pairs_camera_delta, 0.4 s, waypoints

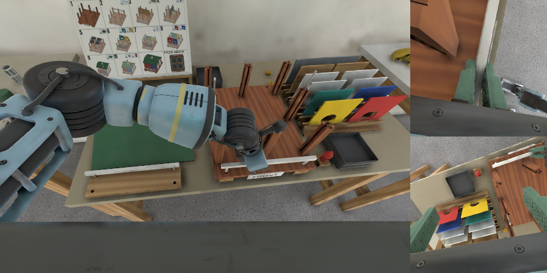R 398 -130 163, 0 56 83, -100 0 0, 110. L 172 80 529, 47 47 75, 11 81 -57, 11. Base. Head 0 56. Camera 1311, 0 -57 -82

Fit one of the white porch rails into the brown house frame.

R: position x=+0 y=+0 z=+0 | L: position x=+0 y=+8 z=+13 rotation rx=-0.1 ry=+1.1 rz=-0.7 grip=-11 | base forward=+0 left=+0 turn_left=+0.0
